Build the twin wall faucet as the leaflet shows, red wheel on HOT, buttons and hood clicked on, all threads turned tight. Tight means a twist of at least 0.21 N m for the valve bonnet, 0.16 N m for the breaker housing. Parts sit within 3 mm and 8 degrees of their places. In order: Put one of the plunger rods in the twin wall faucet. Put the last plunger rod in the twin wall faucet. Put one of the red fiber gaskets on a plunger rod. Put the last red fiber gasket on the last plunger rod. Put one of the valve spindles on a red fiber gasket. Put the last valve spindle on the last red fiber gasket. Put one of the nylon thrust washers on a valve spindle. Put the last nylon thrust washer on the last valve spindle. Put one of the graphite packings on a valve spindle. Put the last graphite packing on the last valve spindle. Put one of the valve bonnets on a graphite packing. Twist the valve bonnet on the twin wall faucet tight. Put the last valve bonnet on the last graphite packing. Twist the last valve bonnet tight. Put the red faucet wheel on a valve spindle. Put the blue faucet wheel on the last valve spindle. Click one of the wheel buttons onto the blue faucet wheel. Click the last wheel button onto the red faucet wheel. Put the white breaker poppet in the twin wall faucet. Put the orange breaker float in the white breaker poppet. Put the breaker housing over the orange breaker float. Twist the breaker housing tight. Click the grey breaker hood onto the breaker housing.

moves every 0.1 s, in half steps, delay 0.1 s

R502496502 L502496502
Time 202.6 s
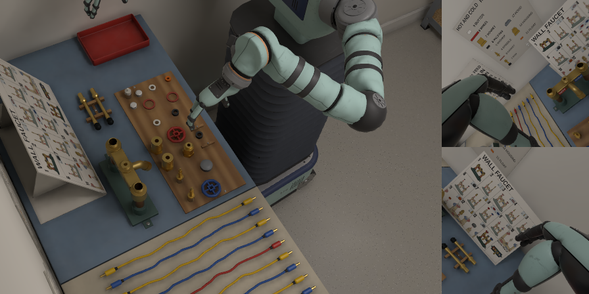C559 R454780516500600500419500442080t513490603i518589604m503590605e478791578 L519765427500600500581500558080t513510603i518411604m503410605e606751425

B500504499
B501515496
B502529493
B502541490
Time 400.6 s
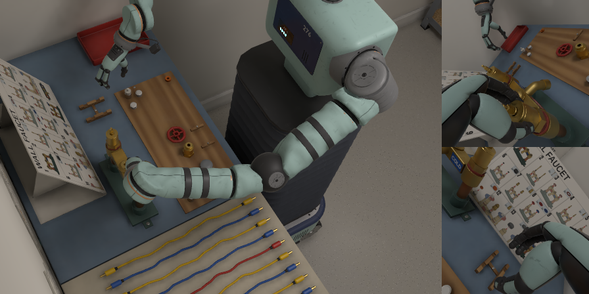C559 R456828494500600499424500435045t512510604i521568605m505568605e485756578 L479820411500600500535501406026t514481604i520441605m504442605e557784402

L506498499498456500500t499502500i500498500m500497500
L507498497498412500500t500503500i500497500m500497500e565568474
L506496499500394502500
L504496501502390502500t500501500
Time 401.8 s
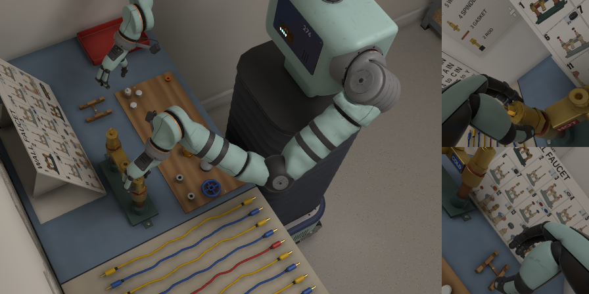C559 R457828494500600499424499435045t512510604i521568605m505568605e485756578 L480820411499600501564499577031t513483605i520439605m505439605e565803411

L502496500496438499500t500495500i500504500m500504500
L504496503498488500500t502484496i499506498m499506498
L504496499498544498500t504469488i498514495m499513494
L505498497498588498500t505461481i497519493m499519491
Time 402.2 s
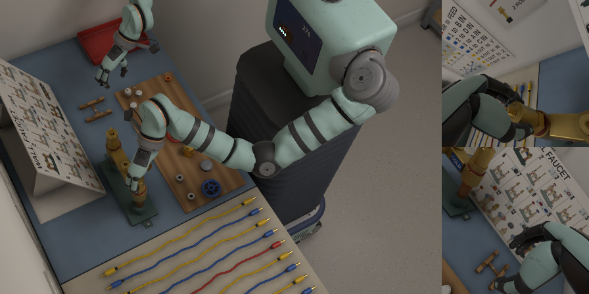C559 R456828494500600499424500435045t512510604i521568605m505568605e485756578 L479820411499600500537500593025t513480605i520443605m505442605e558800419

L505496497500606500500t504464483i498517494m500517492
L503496496500610498500t503464483i498519494m500518493
L503498496500610498500t502467485i498517494m500516493
L502498498502610498500t501471488i497514496m499514495
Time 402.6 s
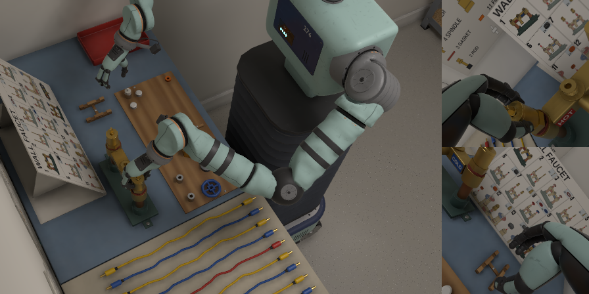C559 R457828494500600499424499435045t512510604i521568605m505568605e485756578 L480820411500600499592500539023t514479604i521444605m506443605e568797400

L502498498502610500500t500477492i497511497m499511496
L503496496502610500500t499482494i498509498m499509497
L503496496500610500500t499485496i499508498m500507498e469472505
L501498496500610500500t499489497i500506498m500505498
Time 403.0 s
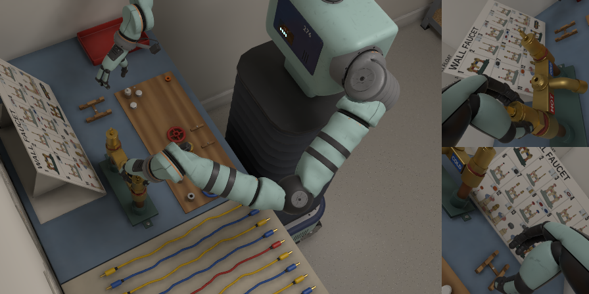C559 R457828494500600499424499435045t512510604i521568605m505568605e485756578 L480820411500600499591499457024t514479604i520442605m505442605e572791391

L501498496502610498500t499496499i500502499m500502499
L502496498502602498500t500499500i499500500m500499500
L502496500502564500500t500501500i499499500m500499500
L502496500500524502500t499502500i499499500m500499500
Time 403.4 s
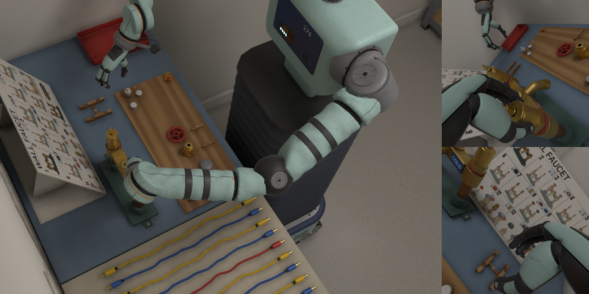C559 R457828494500600499424499435045t512510604i521568605m505568605e485756578 L480820411500600500536500407027t515480605i520441605m505441605e558781398

Lt499502500i500498500m500498500
Lt499503500i500497500m500496500
Li500497500m500498500
L504496501t500503500i500499500
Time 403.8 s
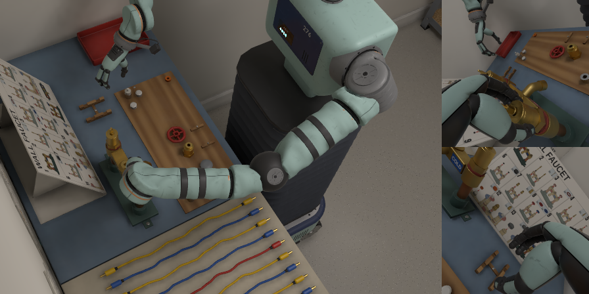C559 R457828494500600499424499435045t512510604i521568605m505568605e485756578 L480820411499600500532500405032t514483605i520438605m505438605e556779400

L502496500500476500500t499501500
L502498498500430500500
L504498499500400500500t499499500
L506496499502392502500e564544468
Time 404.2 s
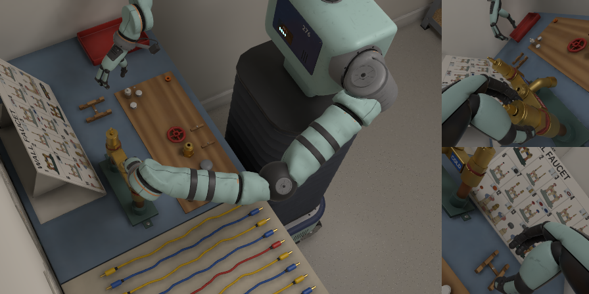C559 R456828494500600499424500435045t512510604i521568605m505568605e485756578 L479820411500600499562499422034t513485605i520438605m505438605e562784396

L506496501502392502500
L504498503502392502500
L500498502500392502500e506524513
L500498502500392502500
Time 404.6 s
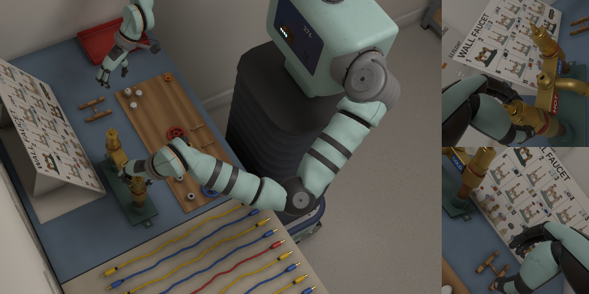C559 R457828494500600499424499435045t512510604i521568605m505568605e485756578 L480820411500600500600500493033t513484605i520438605m505438605e573790391

L500496500500390502500
L502496500500390502500
L502496500498390500500t500495500i500505500m500504500
L502496500498390500500
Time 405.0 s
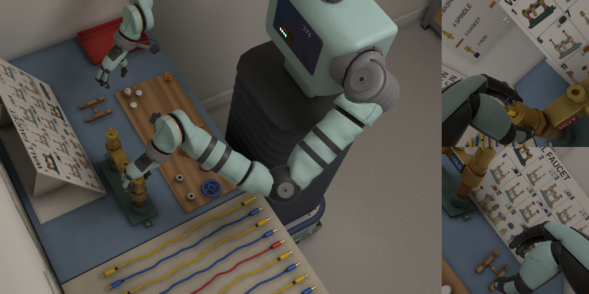C559 R457828494500600499424500435045t512510604i521568605m505568605e485756578 L479820410499600501572500570033t512484605i520438605m505438605e567796400

L504496503496416499500t501500500i500505500m500504500
L504498503496462497500t501495499i500501500m500501500
L504498499498514498500t502481495i499507498m500507498
L505498497498568498500t504466487i498515495m499515494
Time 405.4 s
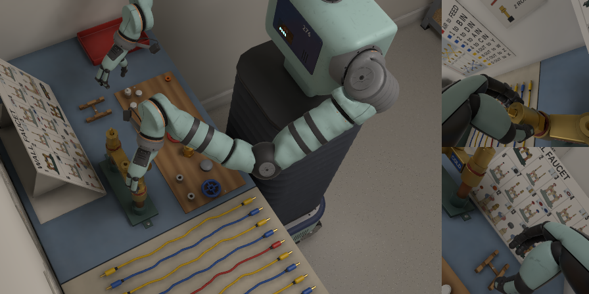C559 R456828495500600499424499435045t512510604i521568605m505568605e485756578 L479820411499600500533500594027t512481604i520442605m505441605e558798417

L505498497498600498500t505459479i498520492m499519491
L505498497500610498500
L505498497500612498500t503461480i497520492m500519491
L503498496500610500500t502465484i496517494m500517493
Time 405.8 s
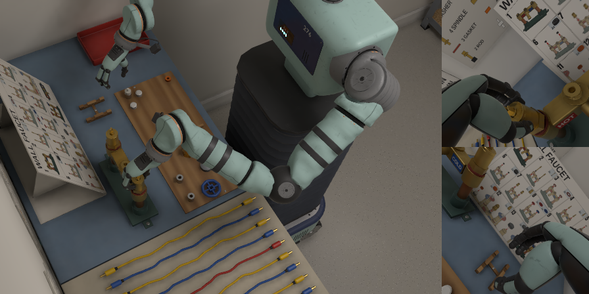C559 R457828494500600499424499435045t512510604i521568605m505568605e485756578 L480820411500600499588500548022t515478604i522444605m505443605e567796400

L503498496502610500500t501470488i496514496m500514495
L503498496502610498500t500475491i497511497m499511496
L503498494502610500500t499480494i498509498m500509497
L501498494502610500500t498485495i499507498m500507497
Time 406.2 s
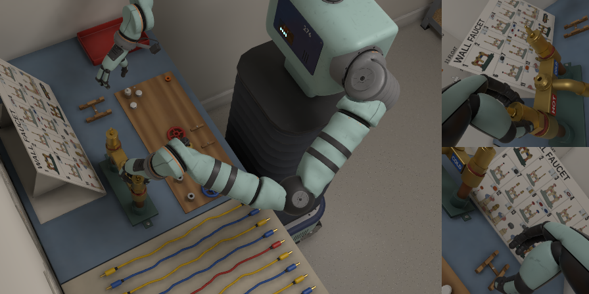C559 R457828494500600499424499435045t512510604i521568605m505568605e485756578 L480820411500600499594499467023t515479604i520443605m505442605e572790390

L501498496500610500500t499492498i500504499m500504499
L501498496500610500500t500499500i500501500m500501500
L500498498502586500500t500501500i499500500m500499500
L502498498502542500500t499502500i499500500m500499500
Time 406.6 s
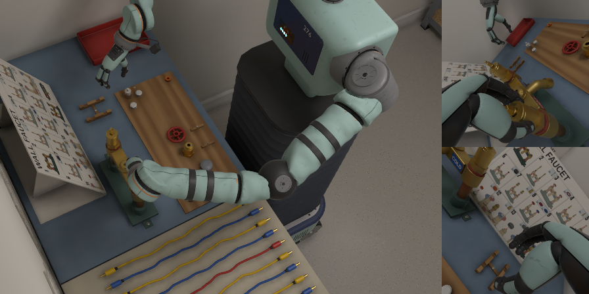C559 R457828494500600499424499435045t512510604i521568605m505568605e485756578 L480820411499600500542500409026t516480604i521441606m505441605e561782396

L504498499500486500500t499502500i499499500m500498500
L504498499498432500500t499502500i500498500m500497500
L506498499500402500500t499504500i500496500
L506496501502392502500t498503500i500496499e564538466
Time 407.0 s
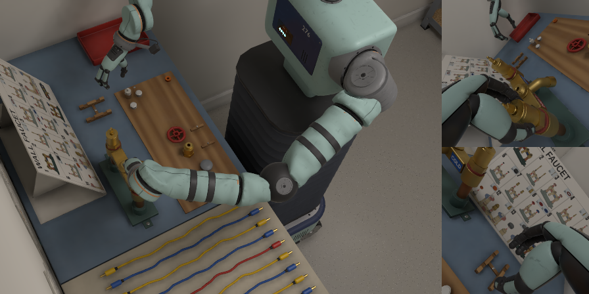C559 R456828494500600499424500435045t512510604i521568605m505568605e485756578 L479820410501600499562499422031t515482604i520439606m505439605e562782395

L504496503502390502500t498501500i500498499
L502496502500392502500i500501500
L500498502500392502500e505520509
L500498502500390502500
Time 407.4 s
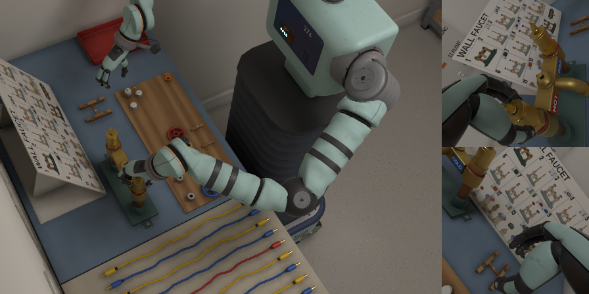C559 R457828494500600499424500435045t512510604i521568605m505568605e485756578 L480820410501600500600499493034t513484604i520437605m505438605e573788389

L502496502500390502500
L502494500500390502500
L502496500498390500500t500495500i500505500m501505500
L502496502498390500500
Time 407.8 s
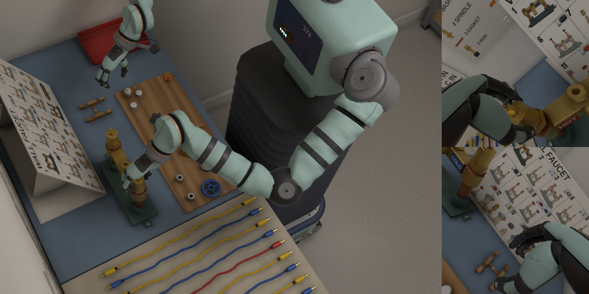C559 R457828494500600499424500435045t512510604i521568605m505568605e485756578 L480820410499600502571499570033t513484604i520438605m505438605e567793398

L502496502496416499500t500501500i500505500m500505500
L504498503496462497500t501495499i500502499m500501499
L504498501496516497500t502480495i499508498m499507497
L504498499498568500500t504466487i498515495m499515494
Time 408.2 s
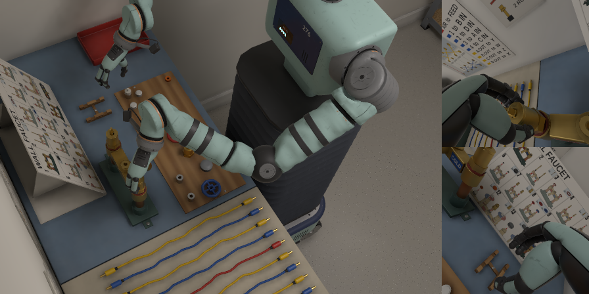C559 R456828494500600499424500435045t512510604i521568605m505568605e485756578 L479820411499600500533500594027t512482604i520442605m505442605e557796413

L505498497500598500500t505459480i497520492m499519491
L505498497500610498500
L505498497500612498500i498521492m500519491
L503498496500610500500t502464483i499520493m500518492
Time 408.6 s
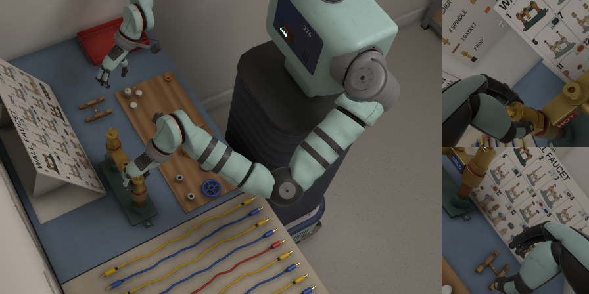C559 R457828494500600499424499435045t512510604i521568605m505568605e485756578 L480820411500600500588500548022t515479604i519443605m504443604e567793397

L503498496500610500500t500468487i498516495m501515494
L503498496502610498500t499473490i496512497m501512496
L503498494502610498500t498479493i497509497m501510497
L501498494502610500500t497484496i498508498m500508498
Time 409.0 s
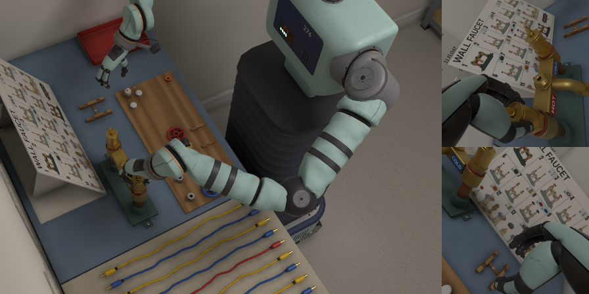C559 R457828494500600499424499435045t512510604i521568605m505568605e485756578 L480820411501600499594499467023t514478604i521444605m505443605e572787389

L501498496500610500500t498492498i499504499m500504499
L501498496500610500500t500499500i500501500m500501500
L500498498502586500500t500501500i500500499m500499500
L502498498502542500500i500500499
